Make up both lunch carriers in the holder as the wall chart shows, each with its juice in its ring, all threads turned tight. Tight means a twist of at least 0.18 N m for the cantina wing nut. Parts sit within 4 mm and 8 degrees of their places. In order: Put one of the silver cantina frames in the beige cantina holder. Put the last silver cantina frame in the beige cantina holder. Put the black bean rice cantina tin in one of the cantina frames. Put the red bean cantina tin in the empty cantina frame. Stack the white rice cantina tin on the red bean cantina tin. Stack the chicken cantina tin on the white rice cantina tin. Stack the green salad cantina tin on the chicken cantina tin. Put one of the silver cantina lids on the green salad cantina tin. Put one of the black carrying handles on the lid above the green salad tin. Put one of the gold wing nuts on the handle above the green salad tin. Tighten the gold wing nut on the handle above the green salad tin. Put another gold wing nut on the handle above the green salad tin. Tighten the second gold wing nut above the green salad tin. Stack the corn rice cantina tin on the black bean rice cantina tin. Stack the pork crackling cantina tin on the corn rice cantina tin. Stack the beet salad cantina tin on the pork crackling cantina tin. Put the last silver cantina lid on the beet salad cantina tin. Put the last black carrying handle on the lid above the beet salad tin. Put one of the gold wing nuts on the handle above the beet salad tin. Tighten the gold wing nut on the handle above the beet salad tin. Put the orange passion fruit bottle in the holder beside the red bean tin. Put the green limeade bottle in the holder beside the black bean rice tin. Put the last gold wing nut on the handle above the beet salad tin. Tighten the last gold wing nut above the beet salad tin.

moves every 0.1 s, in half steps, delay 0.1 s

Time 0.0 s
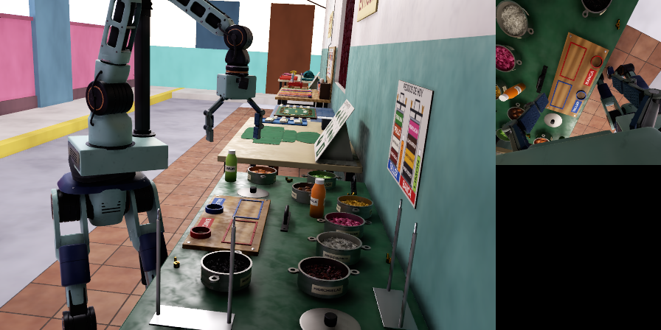C514 R494563571500600500413500451138e418455593

hold
R500494500
R500482500e500482500
R500464500e500464500
R500454500e500456500
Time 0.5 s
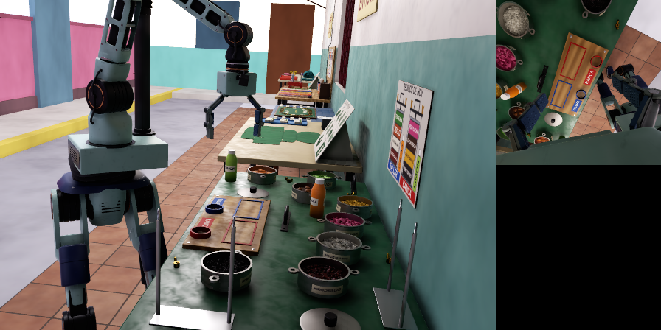C514 R494558571501600500413500451138e418451593

R500450500e498456501
R500454500e498458501
R500462500e500460500
R500474500e505462497
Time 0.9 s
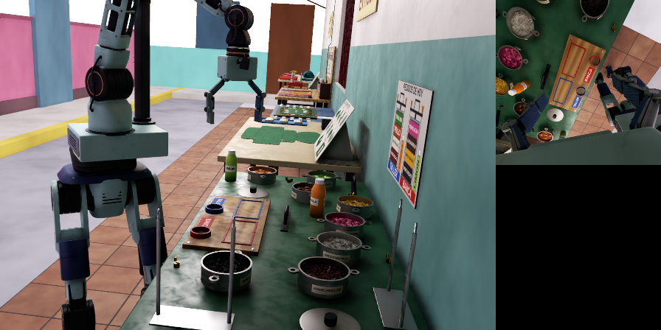C514 R494548571501600500413500451138e417442593

hold
hold
R500502500
hold
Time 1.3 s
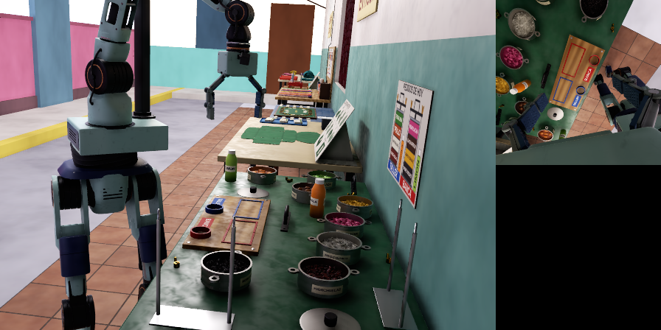C514 R494547571500600500413500451138e418439593

hold
B501499501
B503497506
B508493515
B513488525
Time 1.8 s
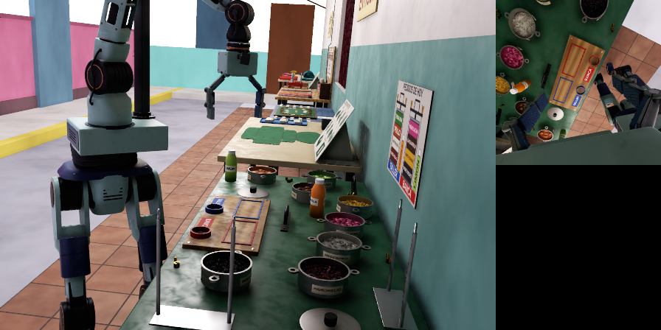C514 R494547571500600500414500450138e418439591

B518483533
B522480541
B525477548
B529474555
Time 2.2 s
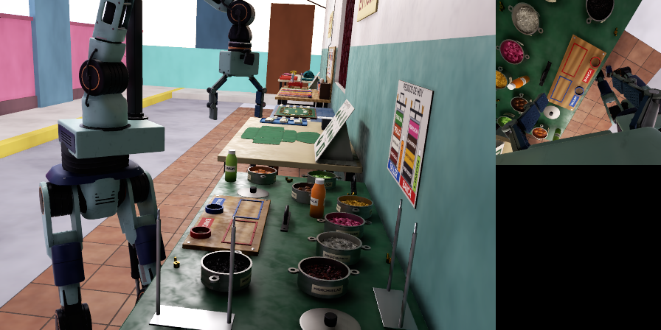C514 R496547571501600500420500441138e418439582

B533471560
B536469565
B538467569
B539466572
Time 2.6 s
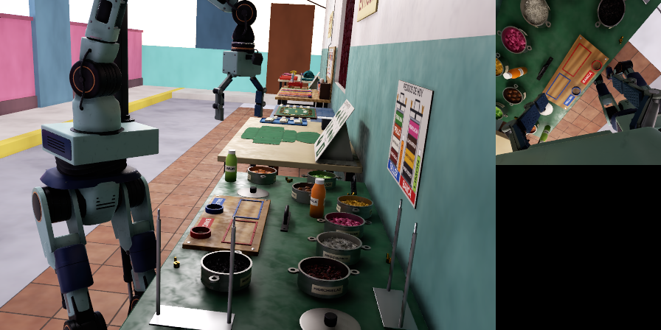C514 R498547571501600500432500427138e420439567

B540466574
B540466574
B540466573
B539466571
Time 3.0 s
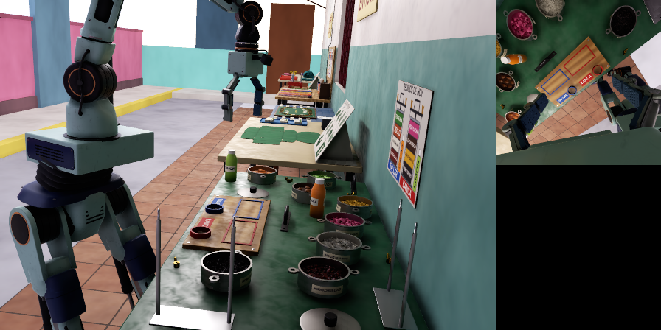C514 R501547573501600500450500413138e425439551

B537467569
B535469566
B533471561
B530474555
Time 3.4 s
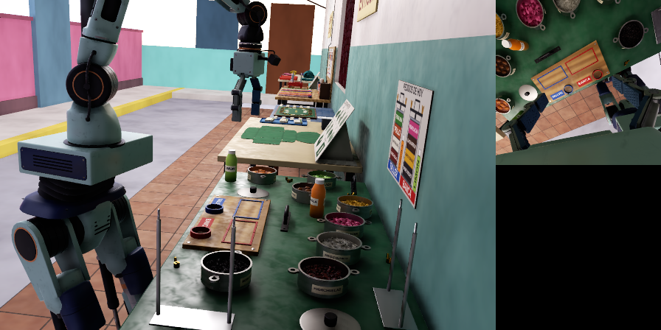C514 R503547575501600500469500405138e433439539

B526477549
B522480541
B517484533
B513488525
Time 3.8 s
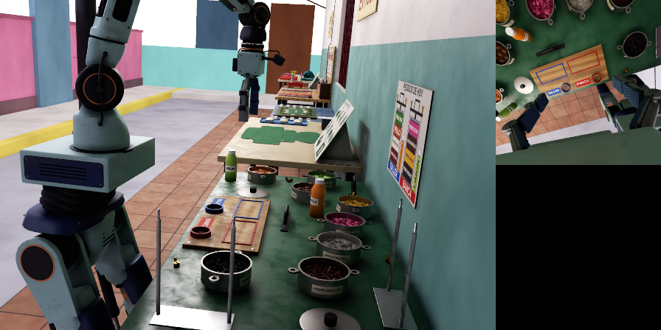C514 R505547576501600500483500401138e440439531

B508492516
B504496507
hold
hold
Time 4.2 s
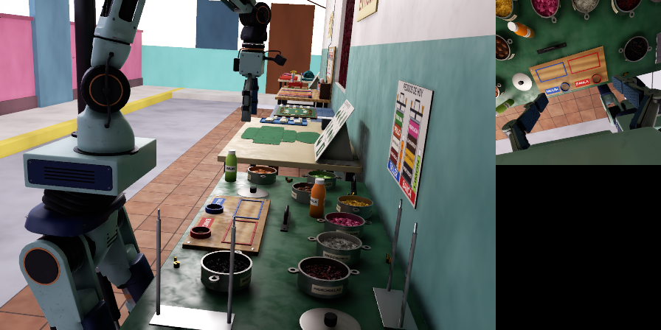C514 R505547577501600500487500401138e441439529

R518504484
R537508466500500500460
R558512448500500500460
R570512439500500500460
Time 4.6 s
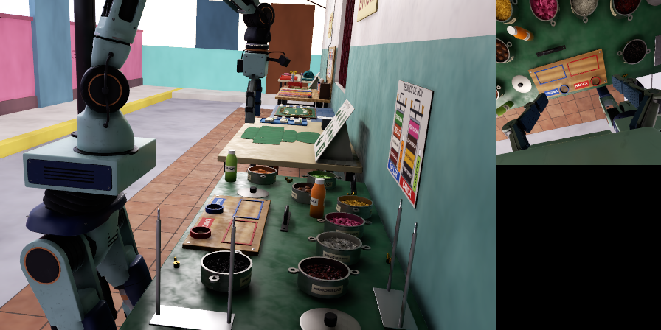C514 R510549572500600500487500401135e445440529

R575514434500500500460
R576516430500500498460
R574516431500498498460
R576514432499498498460
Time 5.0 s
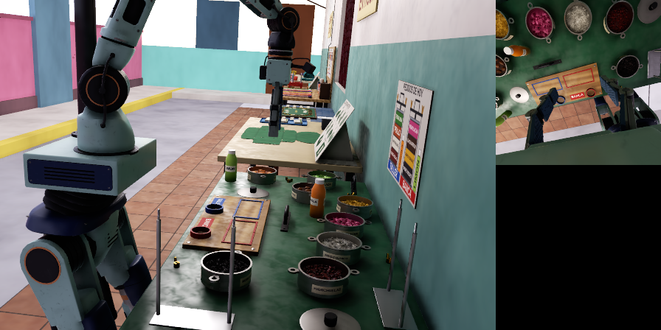C514 R527552557500600501487501401083e455444527

R578514432499500498469
R576516432
R576516430
R576516432
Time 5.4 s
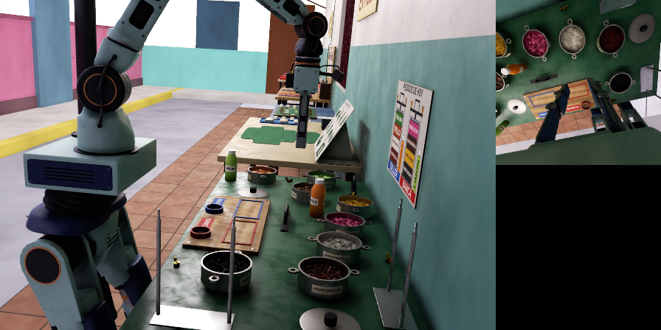C514 R545555540501600500488500401045e467450523

R576514432
R576514432
R576516432500498498500
R576516432
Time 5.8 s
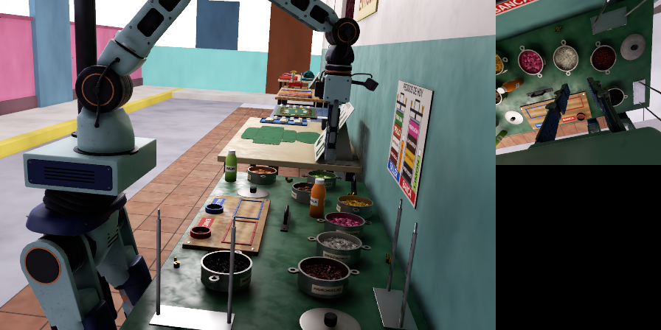C514 R560558527501600500488500401045e480459518

R576516432
R576516432
R576516432
R576516432
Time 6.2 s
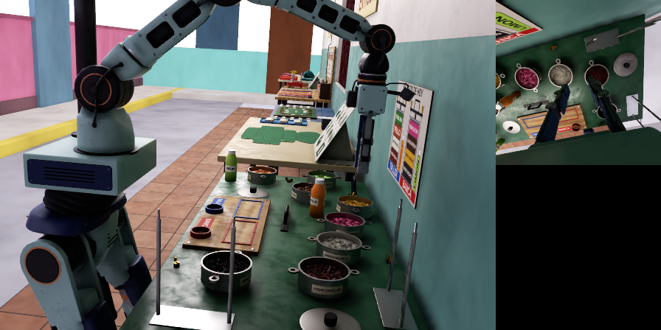C514 R577561512500600500489500401045e493474512

R566514440
R555512451
R538508470
R523504481
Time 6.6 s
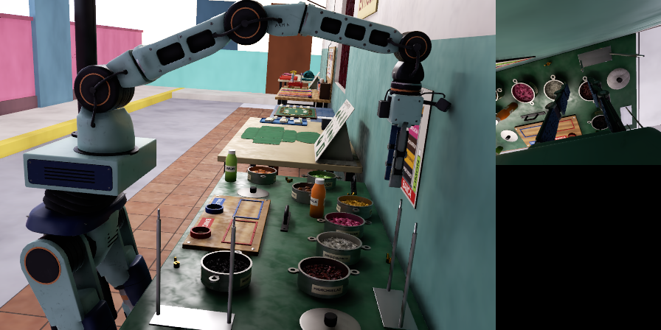C514 R590564500500600500489501401045e503492508

R511500490
hold
hold
hold
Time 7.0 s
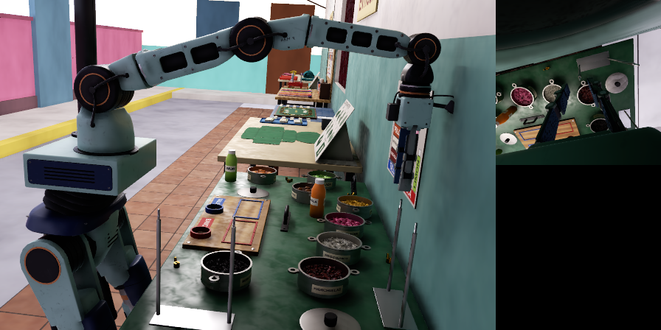C514 R591564498501600500489500401045e503495508

hold
hold
hold
R505516495
R509534488500502500500
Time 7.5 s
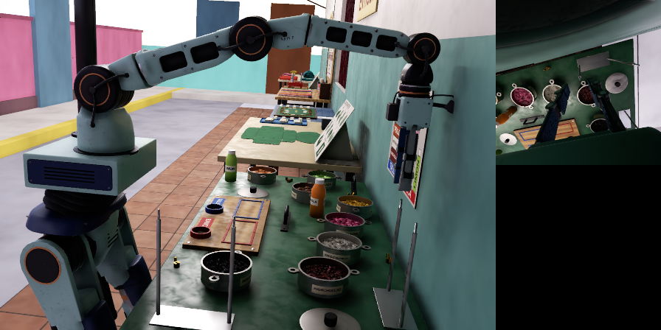C514 R592565498501600500489500401045e504496508

R507554489500504500500
R503562495
R500568500
R500570500
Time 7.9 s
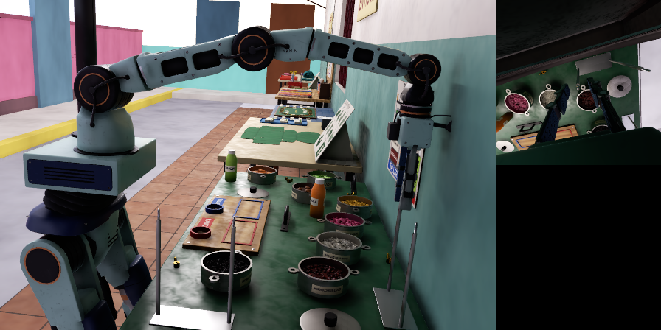C514 R593578496501600500487500401045e505500507

R500558500
R500540500
R500528500
R500520500
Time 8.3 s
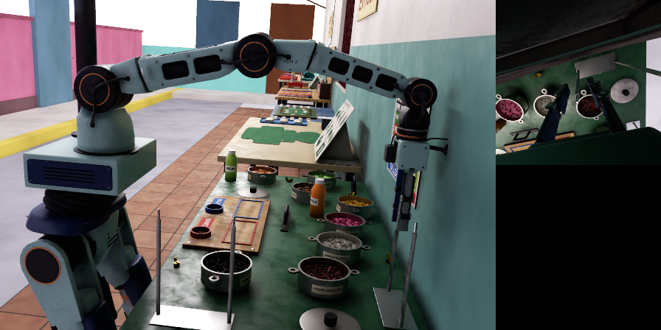C514 R593588496501600500487500401045e506504506

R500510500
R500502500
hold
R500500500500500500460
R500500500500500500460
